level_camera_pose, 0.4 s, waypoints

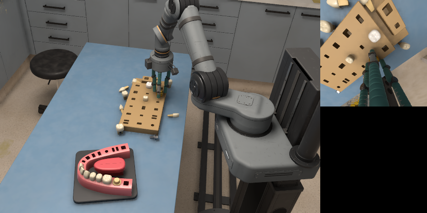R 48 966 1262, 0 100 0, 13 0 99, 42. Base. Camera 1869, 3 64 77, 100 -5 0
R512742566500600500513500599042 B500500500

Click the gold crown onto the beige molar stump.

R512742566500600501514499599001
